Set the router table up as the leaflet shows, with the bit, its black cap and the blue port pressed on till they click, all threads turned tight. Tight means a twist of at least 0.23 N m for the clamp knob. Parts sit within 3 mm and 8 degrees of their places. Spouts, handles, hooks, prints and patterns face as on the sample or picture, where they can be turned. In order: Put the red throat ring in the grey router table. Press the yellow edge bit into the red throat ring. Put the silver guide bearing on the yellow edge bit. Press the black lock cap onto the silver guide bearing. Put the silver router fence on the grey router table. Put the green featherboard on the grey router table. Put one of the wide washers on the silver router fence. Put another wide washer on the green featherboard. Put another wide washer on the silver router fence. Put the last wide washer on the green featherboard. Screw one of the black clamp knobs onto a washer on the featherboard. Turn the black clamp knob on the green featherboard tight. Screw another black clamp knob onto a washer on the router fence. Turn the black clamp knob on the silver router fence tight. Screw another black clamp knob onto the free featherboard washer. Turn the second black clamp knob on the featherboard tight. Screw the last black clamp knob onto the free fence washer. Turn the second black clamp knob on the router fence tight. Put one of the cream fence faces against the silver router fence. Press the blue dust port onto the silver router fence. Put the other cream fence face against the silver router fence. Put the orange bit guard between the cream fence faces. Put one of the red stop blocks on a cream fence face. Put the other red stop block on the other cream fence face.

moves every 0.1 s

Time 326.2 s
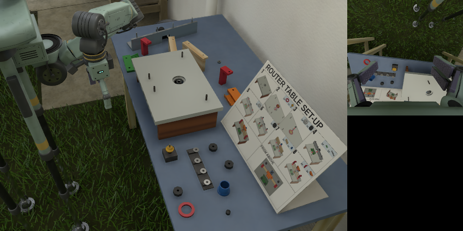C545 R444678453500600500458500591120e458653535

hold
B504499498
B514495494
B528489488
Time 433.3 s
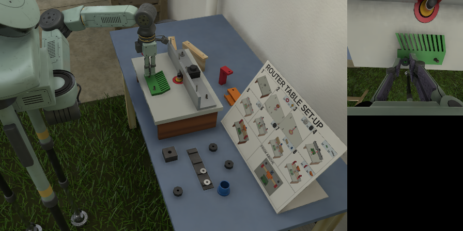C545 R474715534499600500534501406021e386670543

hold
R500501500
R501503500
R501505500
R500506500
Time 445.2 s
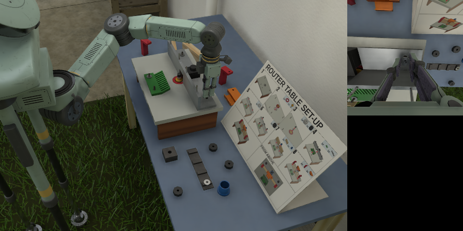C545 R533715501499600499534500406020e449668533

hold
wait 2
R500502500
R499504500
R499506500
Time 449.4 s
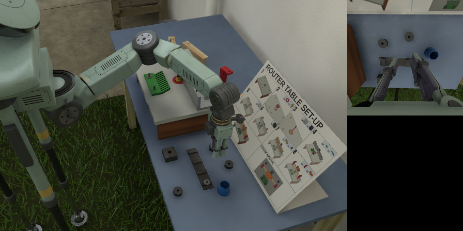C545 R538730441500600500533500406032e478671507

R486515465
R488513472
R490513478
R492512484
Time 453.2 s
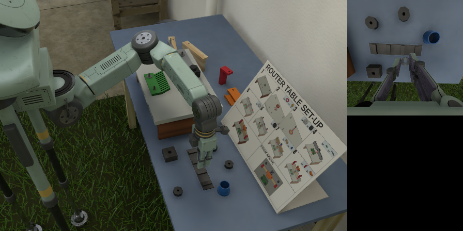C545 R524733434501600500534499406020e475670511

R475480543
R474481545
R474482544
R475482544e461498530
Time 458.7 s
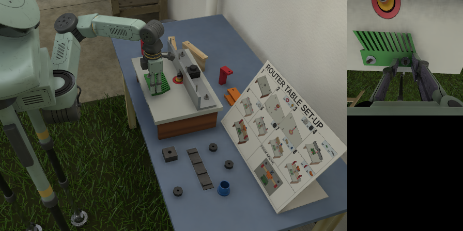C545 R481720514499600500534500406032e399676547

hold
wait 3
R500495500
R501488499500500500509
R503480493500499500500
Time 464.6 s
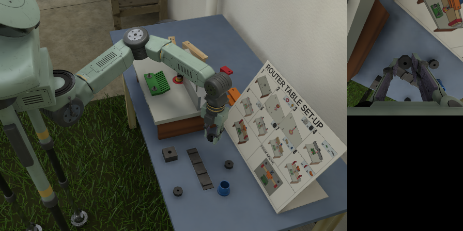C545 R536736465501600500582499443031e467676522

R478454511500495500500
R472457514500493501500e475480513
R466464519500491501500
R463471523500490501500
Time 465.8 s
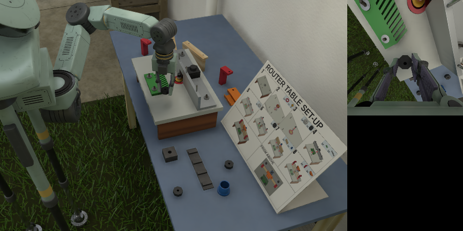C545 R491710502501600500599499487031e414663542

R470495545500487501500
R473495544500488501500
R478496541500489501500
R481497537500490500500
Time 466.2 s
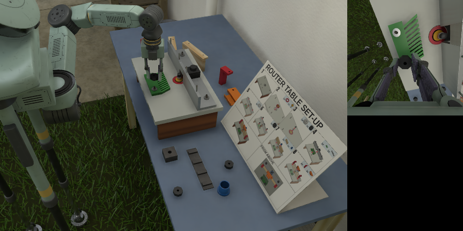C545 R480708519500600500600500504031e396665543

R485499533501492500500
R489501527501494500500
R492504520501495500500
R495506514500496500500
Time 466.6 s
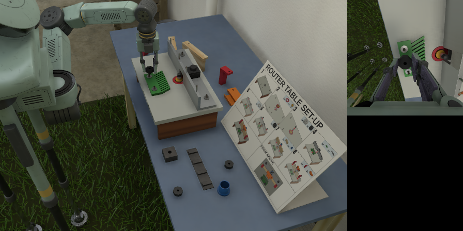C545 R475709530500600500599499513031e388667543

R497506508
R499505504
hold
hold
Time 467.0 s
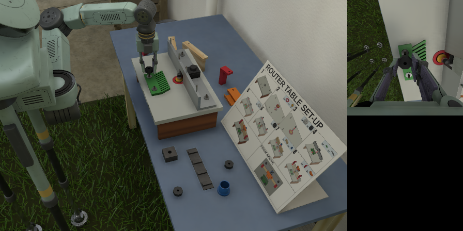C545 R475710532500600500599500514031e387668543

hold
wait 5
R499501503
R498502507500499500500
R498504508
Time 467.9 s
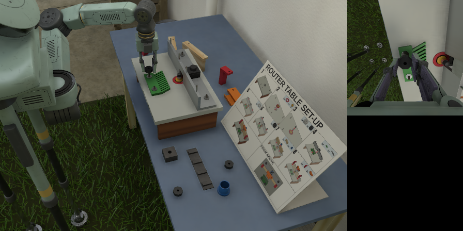C545 R474711533500600500599500515031e386668543

R499505505
R500504503
hold
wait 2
R500501500
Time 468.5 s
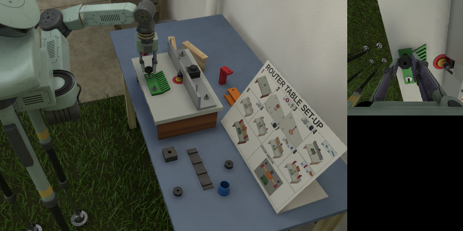C545 R474712534500600500599500515031e386669543

R500503500
R499505500500501501500
R499506500
R500506500
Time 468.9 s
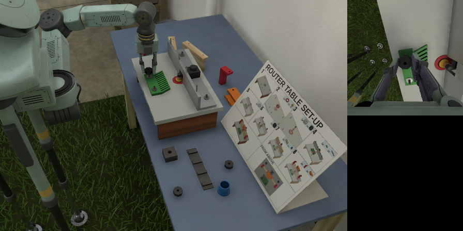C545 R474714534500600500599500514031e386670543

R500500500
hold
hold
hold
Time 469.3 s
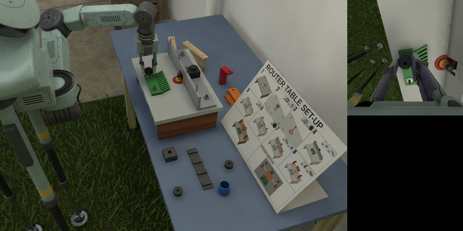C545 R474714534499600500599501514031e386670543

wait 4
R500501500
hold
R499502500
hold
R499501499
R500501498
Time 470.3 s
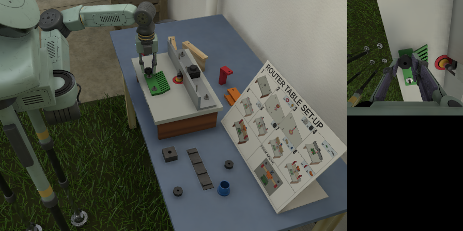C545 R474714534500600500599500514031e386670543

hold
R501501499
R502501500
R502501501
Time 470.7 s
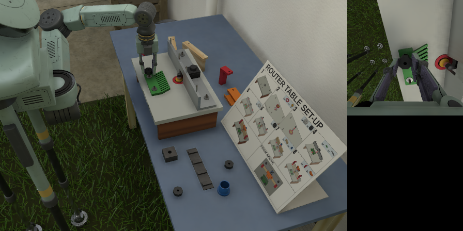C545 R474714534500600500599500514031e386670543

R501501502
R500501502
R499500501
R498500501
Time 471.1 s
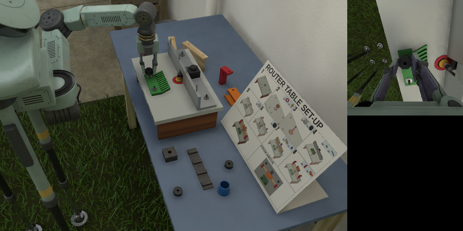C545 R474714534500600500599500514031e386670543

R498501500
R498501499
R498502499500500500500
R499502498
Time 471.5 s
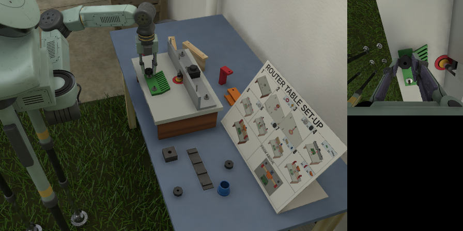C545 R474714534501600500599499514031e385670543

R500501498
hold
R501501499
R500501500
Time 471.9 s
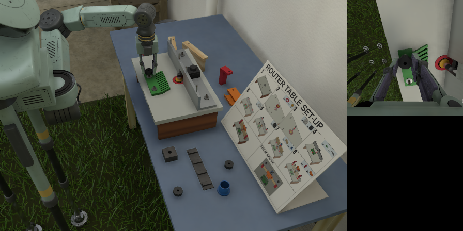C545 R474715534500600500599500514031e386670543

R499501501
hold
hold
hold
R500501500
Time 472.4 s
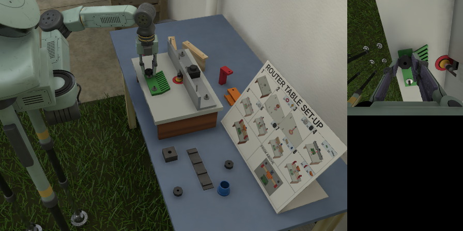C545 R474715534500600500599500514031e386670543

R500502500500499500500
R500504500
R500504500
R499504500
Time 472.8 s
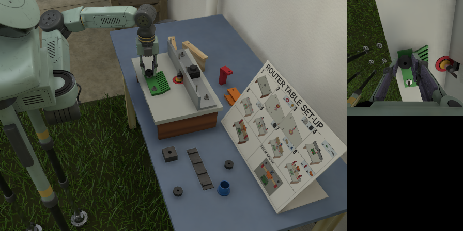C545 R474716534500600500599500515031e386671543

R500500500
hold
hold
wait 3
R499500500501508500505
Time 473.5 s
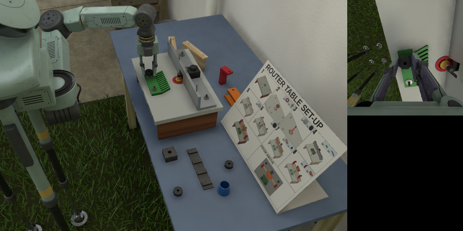C545 R474716534500600500599500515031e386671543

R499501500501518500500
R499501500500533500500
R499501500500546500500e500501500
R499501500500552500500
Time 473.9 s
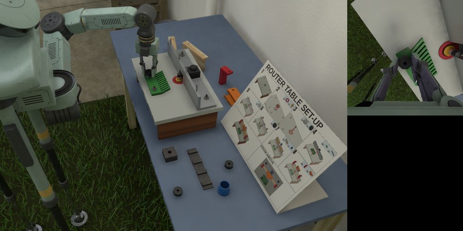C545 R474716534500600500595500470031e386673544

R499501500500553500500e499498499
R499501500500554500500
R499501500500554500500e499500500
R499501500500553500500e499500500
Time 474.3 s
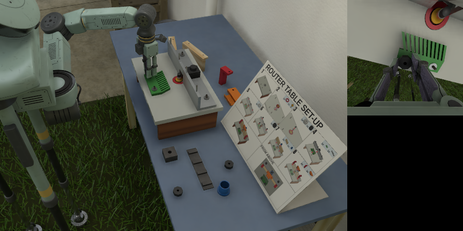C545 R475716534500600500547500412031e386673544

R499501500500554500500e498497499
R499501500500555500500e499499499
R499501500500554500500e500504501
R499501500500554500500e499500500
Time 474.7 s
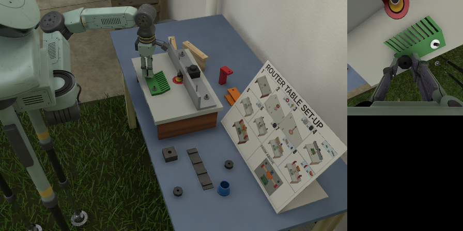C545 R475716534500600500480500402031e386673544

R499501500500554500500
R499501500500554500500e499498499
R499501501500554500500
R499501501500554500500e498495498
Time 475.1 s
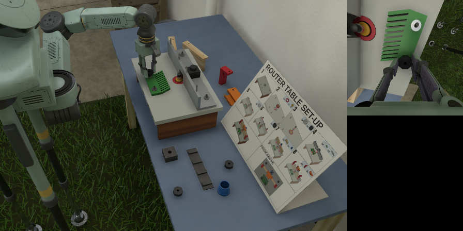C545 R474716534500600500412500453031e387674544

R499501501500554500500e499500500
R499501501501555500500e499498499
R499501501500554500500e499501500
R499501501500553500500e500503501
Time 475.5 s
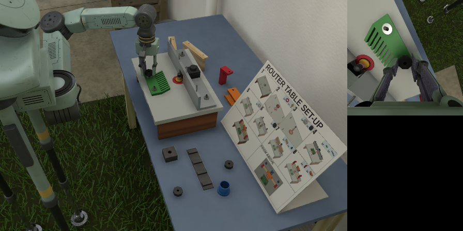C545 R474716534500600499404500529031e386673544

R499501501501553500500e499500500
R499501501500554500500
R499501501500555500500e500504501
R499501501500554500500e499498499
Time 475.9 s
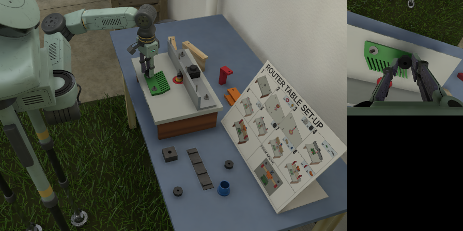C545 R474716534500600500453500588031e387674545

R499501500500551500500
R499501500500538500500
R499501500500522500510
R499501500500511500500
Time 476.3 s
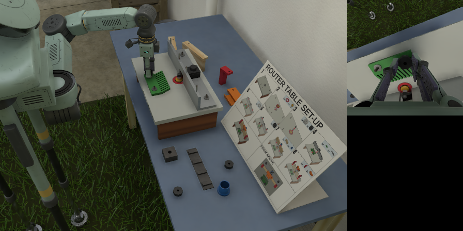C545 R474716534500600500506500600033e387677545

R499501500500500500500
R500500501500477500500
R500500500500456500500
R500499500500446500500
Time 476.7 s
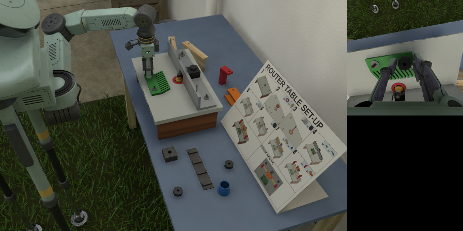C545 R474717534500600500487500599041e386674545

R500500500500444500500
R500500500500443500500
R500500500500443500500
R500499500500445500500e497486494
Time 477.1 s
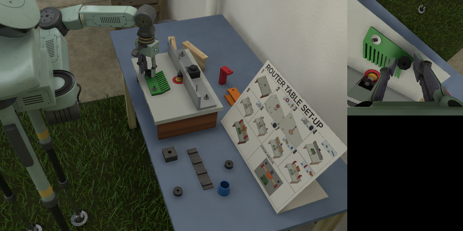C545 R474717534499600500418499557041e385666541

R500499500500444500500e498491496
R500500500500443499500e499501500
R500500500500444500500e499500500
R500500500500444500500e500503501
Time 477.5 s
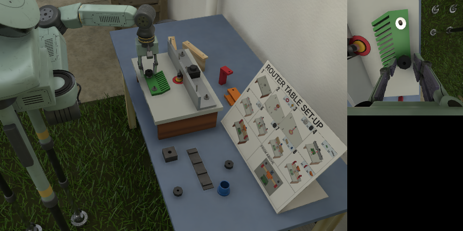C545 R474716534500600500402500479041e384664541

R500500500500443500500e499496498
R500500500500443500500e499501500
R500499501500443500500e500500500
R500500500500444500500e500504502
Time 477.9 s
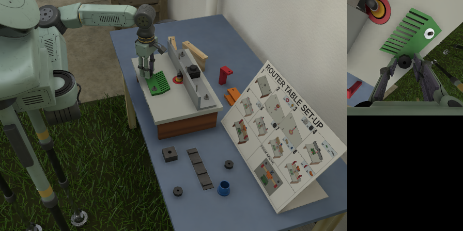C545 R474716534500600499459500409041e384664541

R500500500500444500500e499499500
R500500500500443500500e500501500
R500500500500443500500e499497498
R500500500500444500500e500500500
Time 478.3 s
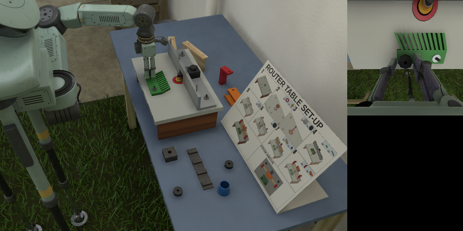C545 R474716534500600500530500405041e384664540

R499500500500444500500e501502501
R500500500500444500500e500502501
R500500500500444500500e501500500
R500500500500443500500e500497499
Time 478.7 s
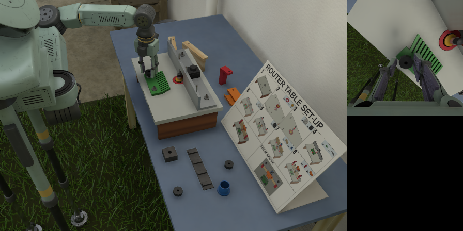C545 R474716534500600500595500468041e384665541

R500500500500445500500e500499500
R500500500500444500500e500498499
R500500500500446500500e501505502
R500500500500460500500e501505502
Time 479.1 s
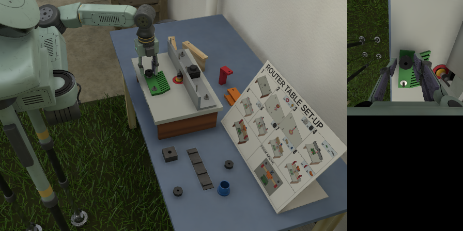C545 R474716534500600500593500537041e384664541

R500500500500477500500
R500500500500490500500
hold
hold
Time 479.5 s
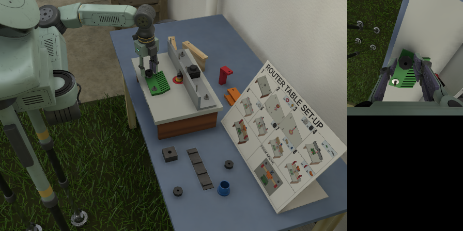C545 R474716534500600501577500564041e384664541

R500500500500500500486
hold
hold
hold
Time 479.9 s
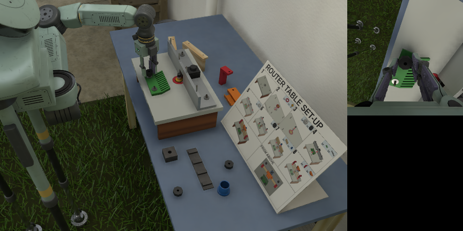C545 R474716534500600501577499564032e384664541

hold
hold
R499500499499504501494
R499500499499523501500
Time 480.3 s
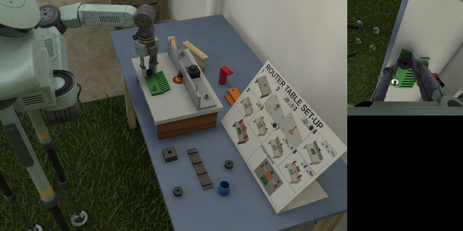C545 R474716534500600501578499562031e384664541

R499500499500544500500
R499500499500555500500
R499500499500557501500
R498500499500557501500e502508503
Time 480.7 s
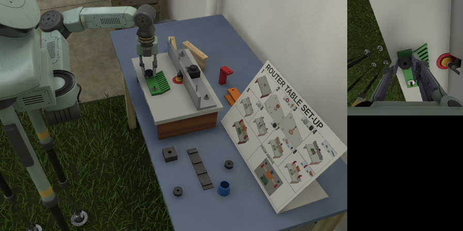C545 R474716535501600500600499496031e386672544

R498500499500557501500
R498500499500556501500e500500500
R498500499500557501500e500500500
R497500499500558501500e499497499
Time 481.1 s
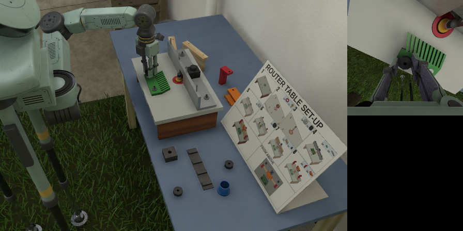C545 R475716534501600500572499431031e386673544

R497500499500557501500e500500500
R497500500500557501500e499497499
R497500500500557501500e500500500
R497500500501556501500e500500500
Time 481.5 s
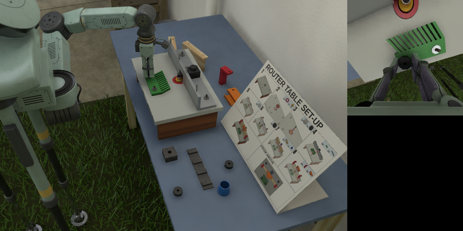C545 R475716534501600499486499401031e386673544

R497500500501556501500e500500500
R497500500501557501500e499497499
R497500501501557500500e499498499
R497500501501557500500e498498499
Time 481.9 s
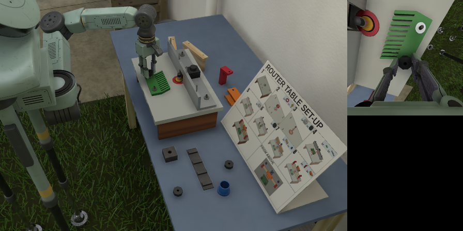C545 R475716534500600499418500442031e386673544

R497500501501557500500e499501500
R498500501501557500500e500504501
R498500501501556500500e499501500
R498500501501558500500e499501500
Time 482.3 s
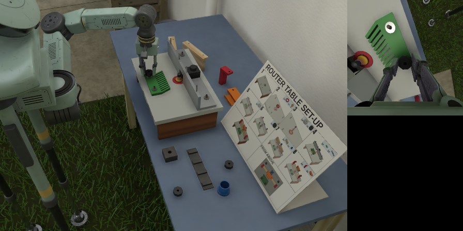C545 R474716534500600500402500521031e386673544

R498500501500558500500e498498499
R498500501500557500500e500501500
R499500501500556500500e499498499
R499500501500556500500e500503501
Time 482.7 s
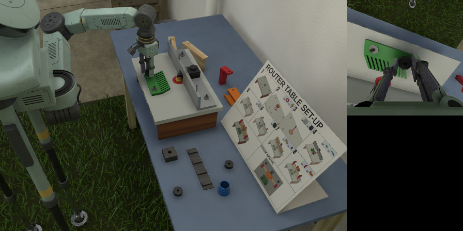C545 R474716534500600500449500586031e386673544

R499500501500555500500
R499500501500540500500
R499500500500524500510
R499500500500510500500
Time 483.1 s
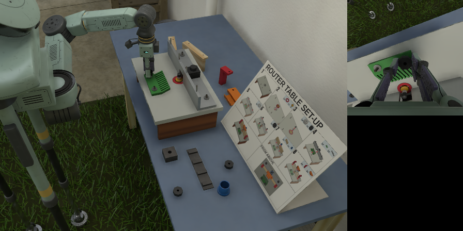C545 R474716534500600500506500600032e387678546

R499500500500503500500
hold
R501500500500496500500
R501500500500477500500
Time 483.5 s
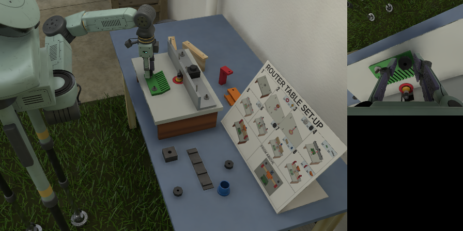C545 R474716534500600500506500600041e387678546

R500500500500456500500e496481494
R499500500500446500500
R500500500500444500500
R500500500500444500500
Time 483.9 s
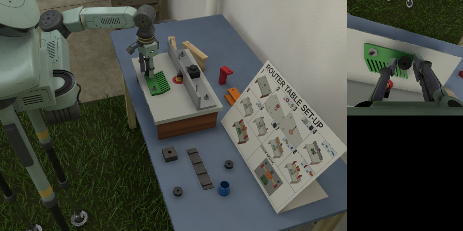C545 R474717534500600500439500579041e385670543

R500500500500444500500e496477490
R500500500500445500500e498489495
R500500500500444500500e499498499
R500500501500444499500e499503501
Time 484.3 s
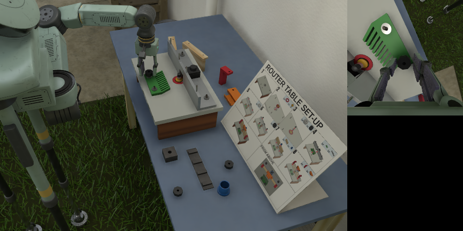C545 R474717534499600500400499508041e385664541

R500499500500444499500e499499499
R500500500500445500500e500501500
R500500500500444500500e500498499
R500500500500443500500e500500500
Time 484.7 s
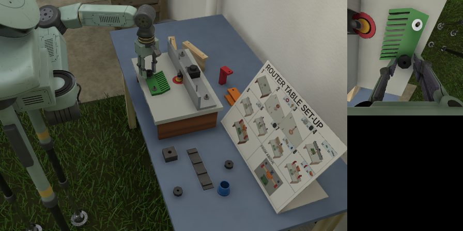C545 R474717534500600500420500441041e384664541

R500500500500444500500e500504502
R500500500500443500500e500502501
R500500500500443500500e500500500
R500500500500444500500e499498499
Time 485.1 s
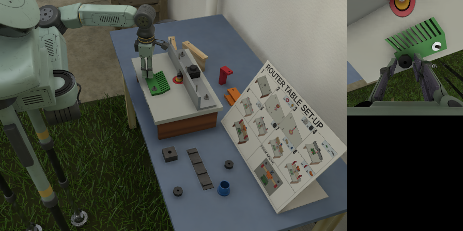C545 R474716534500600500501500400041e384665541

R500500500500444500500e500500500
R500500500500444500500e499498499
R500500500500445500500e500503501
R500500500500444500500e500500500
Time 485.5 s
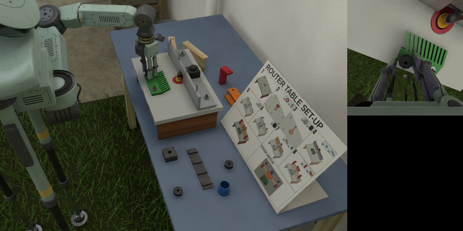C545 R474717534500600500566500425041e384665541

R500500500500443500500e500502501
R500500500500444500500e499495498
R500500500500444500500e500500500
R500500500500444500500e500502501
